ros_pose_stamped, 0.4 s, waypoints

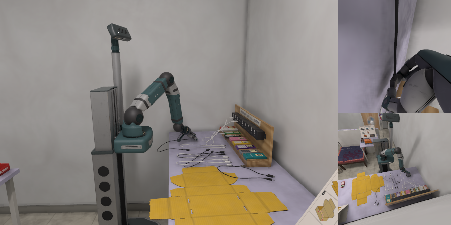R 472 416 15, 81 7 -59, -8 100 0, 4, tips 19 33 107, 18 60 108, 6 44 64. Base. Camera 285 -1303 580, -2 98 -20, 100 1 -3
pose: {position: {x: 0.4717, y: 0.4157, z: 0.0149}, orientation: {x: -0.035, y: 0.890, z: 0.020, w: 0.453}}
gripper: {position: 0.0040}
thumb: {thumb_x: 0.0186, thumb_y: 0.0329, thumb_z: 0.1068}
index: {index_x: 0.0180, index_y: 0.0601, index_z: 0.1081}
middle: {middle_x: 0.0063, middle_y: 0.0437, middle_z: 0.0638}
base: {forward: 0.0000, left: 0.0000, turn_left: 0.000}

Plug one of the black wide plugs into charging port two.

pose: {position: {x: 0.4998, y: 0.4268, z: 0.0875}, orientation: {x: -0.029, y: 0.891, z: 0.011, w: 0.453}}
gripper: {position: 0.0000}
thumb: {thumb_x: 0.0186, thumb_y: 0.0419, thumb_z: 0.1019}
index: {index_x: 0.0195, index_y: 0.0511, index_z: 0.1032}
middle: {middle_x: 0.0063, middle_y: 0.0447, middle_z: 0.0618}
